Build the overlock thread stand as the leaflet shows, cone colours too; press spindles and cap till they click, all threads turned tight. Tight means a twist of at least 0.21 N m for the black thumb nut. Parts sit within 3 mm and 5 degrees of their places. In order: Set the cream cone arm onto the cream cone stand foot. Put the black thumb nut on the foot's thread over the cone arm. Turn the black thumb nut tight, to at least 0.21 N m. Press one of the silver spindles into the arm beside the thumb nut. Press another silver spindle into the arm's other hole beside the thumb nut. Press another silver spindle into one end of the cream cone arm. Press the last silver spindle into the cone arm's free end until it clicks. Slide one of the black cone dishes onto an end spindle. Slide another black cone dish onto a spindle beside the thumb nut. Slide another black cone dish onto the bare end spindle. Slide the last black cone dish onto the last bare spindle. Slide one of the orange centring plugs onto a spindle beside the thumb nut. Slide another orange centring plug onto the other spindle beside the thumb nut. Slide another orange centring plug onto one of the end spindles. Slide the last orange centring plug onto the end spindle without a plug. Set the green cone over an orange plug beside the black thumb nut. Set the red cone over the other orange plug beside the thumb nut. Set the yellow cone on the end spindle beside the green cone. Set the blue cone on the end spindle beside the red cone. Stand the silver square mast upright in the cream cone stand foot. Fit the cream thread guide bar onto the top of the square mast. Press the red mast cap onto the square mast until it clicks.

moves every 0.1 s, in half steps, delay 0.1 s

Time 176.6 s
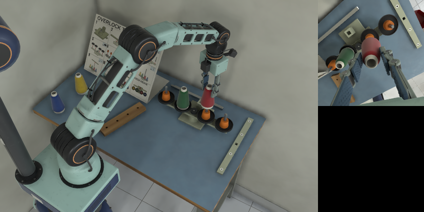C549 R540769510500600502560501420043e474671458

hold
hold
R503510500499500501500
R507522502
R506530500499500501500
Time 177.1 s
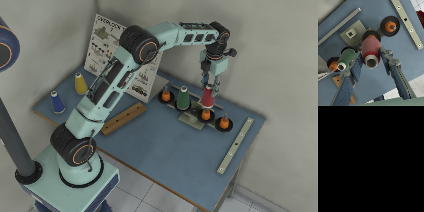C549 R540771510500600501560501420043e475672459

R501532501
R499550501
R500566500
R500568500
R500556500
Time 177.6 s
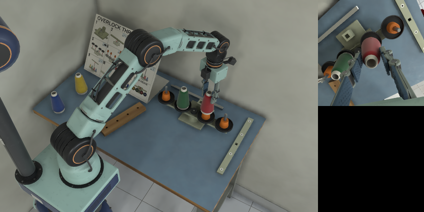C549 R541784510500600501560501420043e478678462

R500538500
R500522500
R500508500
hold
hold
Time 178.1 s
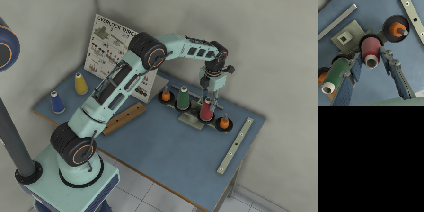C549 R541792511500600501560501420043e479680463

R500500500500500500512
R500496500
R500478500
R500456500
R497436500
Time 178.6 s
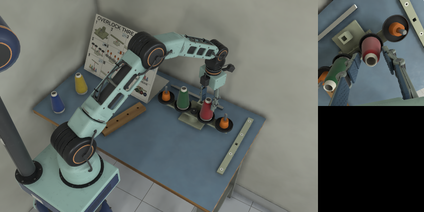C549 R541787511500600501560501420055e478678462

R493432501
R476448509499498501500
R454474518499496501500
R424492530500494500500
R400496539500494500500
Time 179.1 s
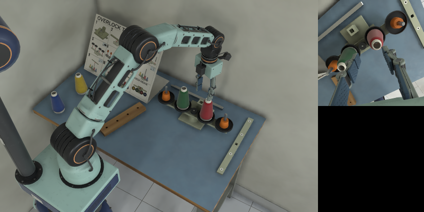C549 R531776514500600501562501422055e471670461

R387500540500492500500
R382504544499492501500
R380508544499492501500
R380510544500492500500
R381510543500492500500
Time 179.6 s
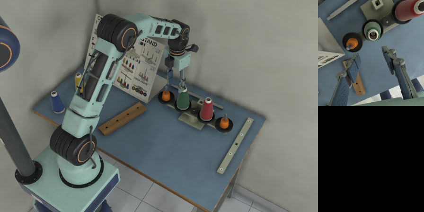C549 R499778526500600501567500426055e455663464

R381508545500492500500
R381510545499492501500
R380512544499492501500
R382512544500492500500
R380512544501492501500
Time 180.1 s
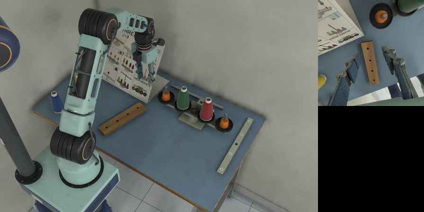C549 R466780538500600500573500431055e442662469

R380512544501492501500
R382514544500492500500
R382516544500492500500
R381518545500490500500
R381518545500490500500
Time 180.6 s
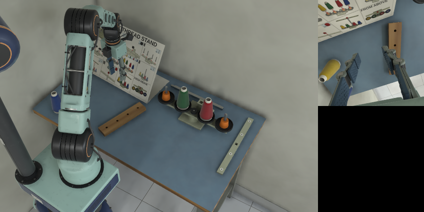C549 R434784550500600500578500437055e428666477

R381520545501492501509
R384520543501492501500
R382520544501492501500
R388518541500492500500
R401516538500494500500
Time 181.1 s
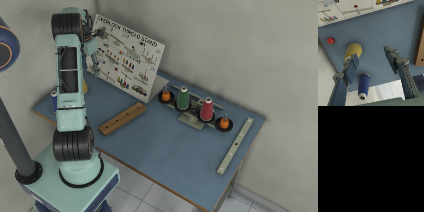C549 R402789562500600499582499443064e414677486

R424514527501496501500
R451510518501496501500
R478504509
R494500503
hold
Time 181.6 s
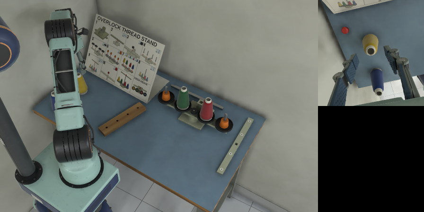C549 R390792566500600500584500446064e408684489

hold
R501520501
R500542503
R499560501
R500562500
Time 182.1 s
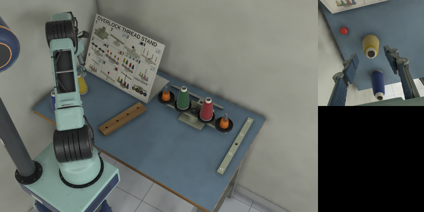C549 R390799566500600500584500446064e407688491

R501552499
R500534500501500499473
R500516500
hold
hold
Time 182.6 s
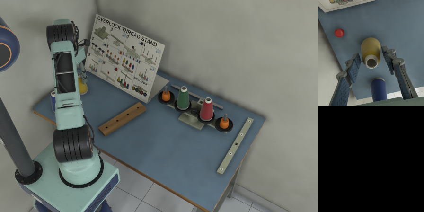C549 R390807566501600500584500446042e407692493

hold
hold
R500496500
R507480499
R523462495
R556448486
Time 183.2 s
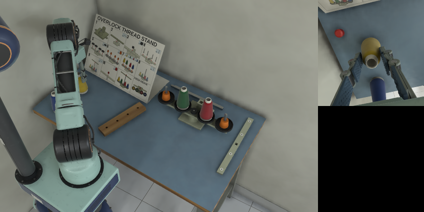C549 R392803566501600501584500446042e408688492

R584444476
R604440471
R610442471499500501500
R613446471e565452467
R616448471e562456464
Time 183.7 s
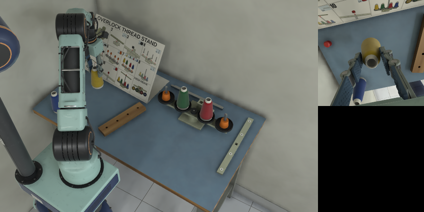C549 R420788559500600501584501446042e423673483

R614450470e554462464
R619452469e551468464
R619456469e549474465
R619458469
R619460469
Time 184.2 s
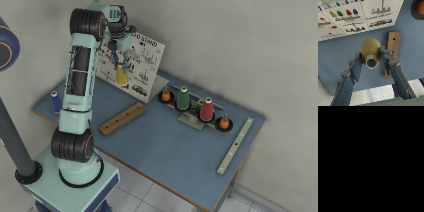C549 R452776550500600500584500446042e438664474

R617462470501500499500
R621466469
R621474469
R614486470
R607498471
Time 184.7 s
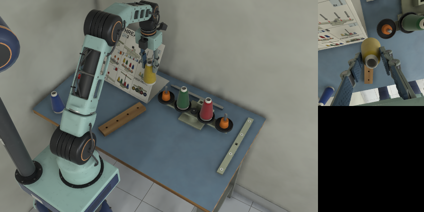C549 R484768542500600501584500446042e450663468

R577506480
R549512488
R521508496
R507502499
hold
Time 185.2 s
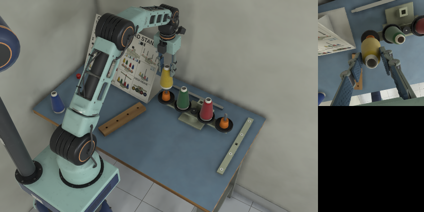C549 R496770538500600501584500446042e456666467

hold
hold
hold
R498508504
R500520508499500499500
R500530508
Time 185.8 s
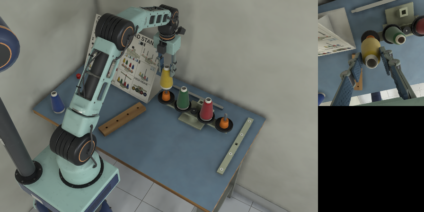C549 R496772539501600501584499446042e456667469

R500534503
R501550499
R501566499
R500568500
R499558499
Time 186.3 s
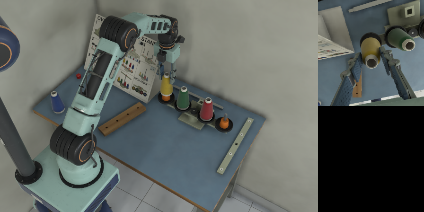C549 R496786540501600500584499446042e458673473

R500538500
R500522500
R500508500
hold
hold
R500500500500500500512
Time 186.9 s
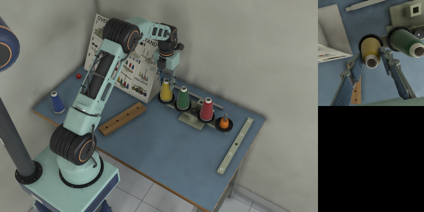C549 R496792540501600500584499446042e459675475

hold
hold
hold
R500488500
R500468500
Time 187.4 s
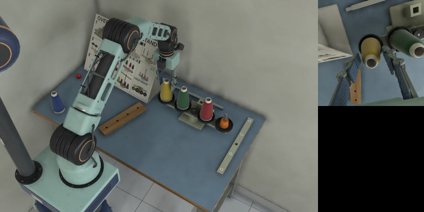C549 R496792540501600500584499446054e459674474

R500446500
R499430501
R486438500
R466462499
R438484498499498501500
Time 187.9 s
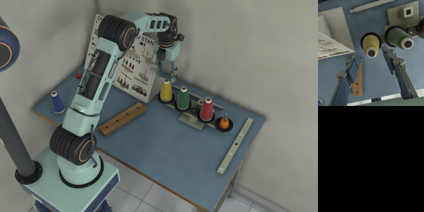C549 R494777540501600501584499446054e455667470

R411494498499496501500
R388500498500496500500
R376504496500496500500
R377508497499494501500
R377512497499494501500
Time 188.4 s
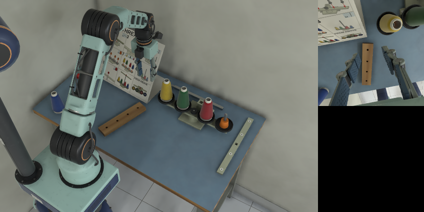C549 R467777539501600501586499449054e442660467

R373514496
R376512496500496500500
R376512496500494500500
R371514497499494501500
R373516498499496501500
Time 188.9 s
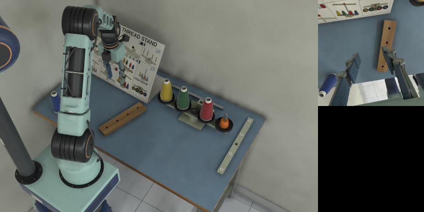C549 R433780538501600500588499453054e428658468

R377518497501496501500
R378520496501496501500
R376520496499496501500
R373522498499494501510
R374522497501494501500
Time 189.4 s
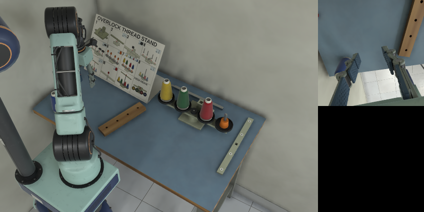C549 R399785537501600500590499456054e413661471

R380522494501496501500
R385522497501496501500
R411518498
R435514498
R466506499500498503500
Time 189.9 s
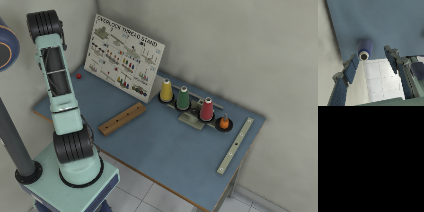C549 R370791536501600500591499460064e400667474

R487502501
hold
R500500500500500500500
hold
hold
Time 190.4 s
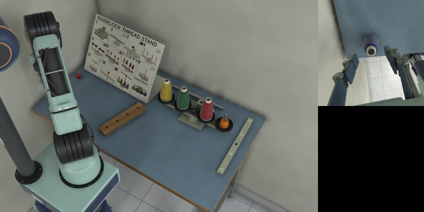C549 R367792536500600500592500460064e399668475

R500520500
R499542499
R499560499
R500562500
R500550500
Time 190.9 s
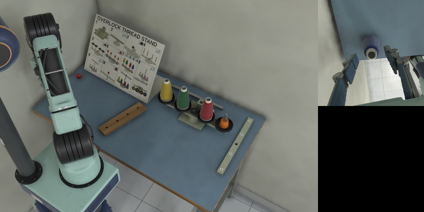C549 R366801536500600500592500460064e397674479

R500534500500500500473
R500516500
hold
hold
hold
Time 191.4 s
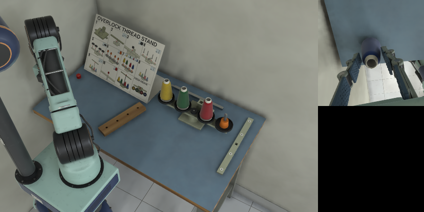C549 R367807536500600500592500460042e396676481

hold
R500496500
R509480497
R523464495
R556454489
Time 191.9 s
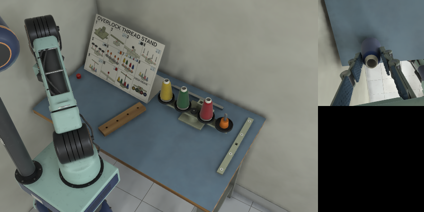C549 R369803535500600500592500460042e398673479

R585452483500500500500
R604450480
R613448477
R615450477
R614450478
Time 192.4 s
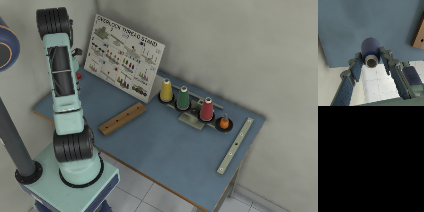C549 R396790530500600501592501460042e414659469

R615448477
R613450477
R615454477
R615458477
R618458477
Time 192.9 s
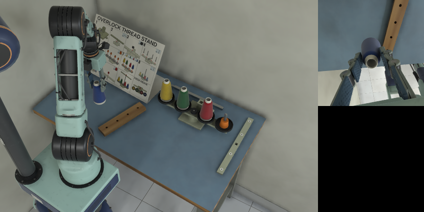C549 R428777524500600501592500460042e428650456

R615462477
R618464477
R618466477
R621464477500500500500
R620466476
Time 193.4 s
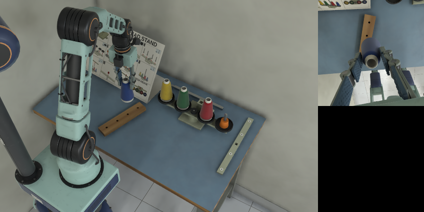C549 R460767517500600500592500460042e437648448

R618468477
R621470477
R621470477
R618470477
R623468476
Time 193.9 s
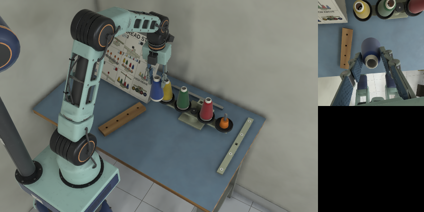C549 R493759511500600500592500461042e447649447

R621470477
R623472476
R620476476501500499500
R623488476
R625506476
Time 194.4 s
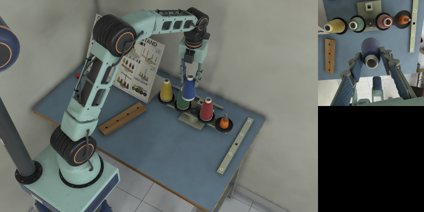C549 R525752504500600501592501461042e462657449

R621530477
R614546478
R598558482
R581564484
R558554489
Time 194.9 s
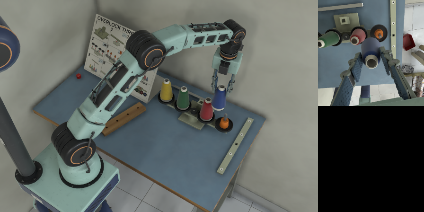C549 R554764499499600500592501461042e482674453

R536538494
R516516499
hold
R500498500
hold
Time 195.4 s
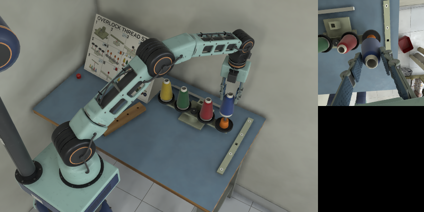C549 R559769498500600501592500461042e485679453

R500502500
R503510503
R505522506497500500500
R503530506
R500534503
R500548500
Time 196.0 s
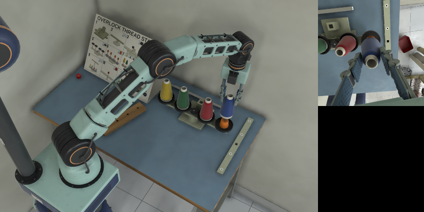C549 R560774499500600499592499461042e487682455

R500568500
R500570500
R500558500
R499538499
R499524499
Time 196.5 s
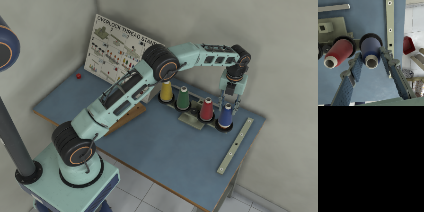C549 R560790499500600499592500461042e490688457

R500508500
hold
hold
R500502500500500500512
R500498500
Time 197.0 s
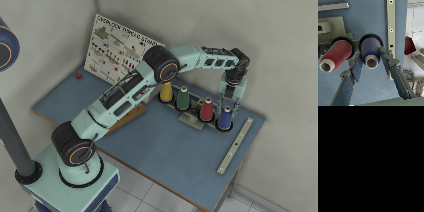C549 R559792499500600499592499461042e490689457

R500480500
R500458500
R499440501
R497438506
R479452522
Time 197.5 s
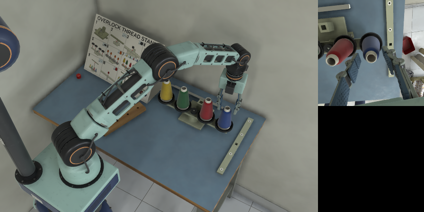C549 R559782499501600500592499461054e487684456

R459470541
R437486564
R425496575
R422498578
R427498571
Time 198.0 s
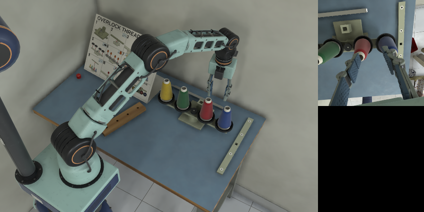C549 R545777514501600500592499461054e478679463

R446498553
R466498534
R485500516
hold
hold
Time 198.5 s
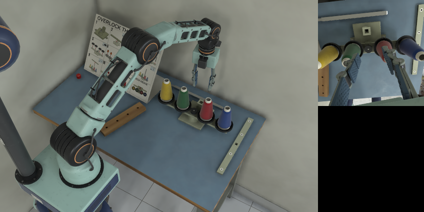C549 R534776524501600499592499460054e474678466

hold
B502502500
B508508500
B516516500
B523523500
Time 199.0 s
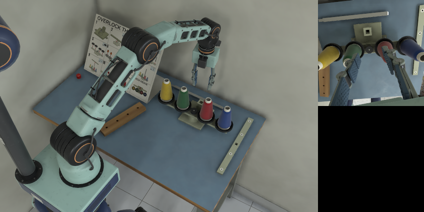C549 R534776527500600500592500460054e473678471

B527528500
B530531500
B530530500
B526527500
B520521500
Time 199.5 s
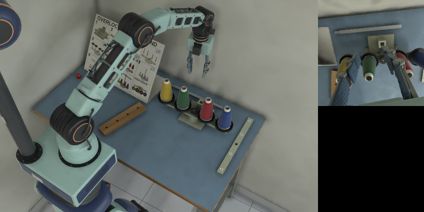C549 R529776548500600499592499461054e469678492

B512513500
hold
hold
hold
hold
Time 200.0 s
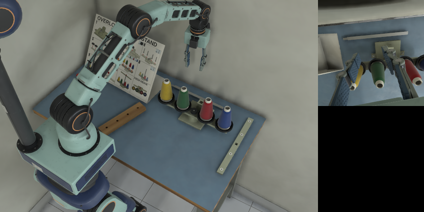C549 R528776554500600499592499460054e468678496

hold
hold
R500500500500502500478
R499498501501514499500
R498498504503530497500
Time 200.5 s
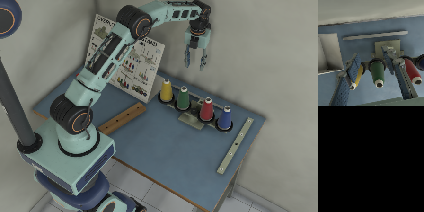C549 R528776554501600500590499457047e467678496

R497494506507550496500
R496494507509568495500
R497492508506578492500
R495492510506582489500
R495492510506584489500
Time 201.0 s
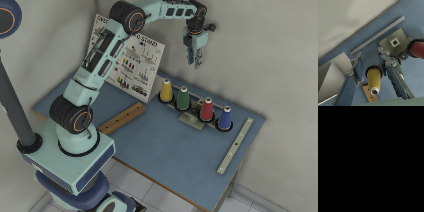C549 R527775556508600504548499412032e460674498

R496490507503584489500
R496494507500582489500
R495504510499580487500
R497528508499576487500
R497558506499566490500
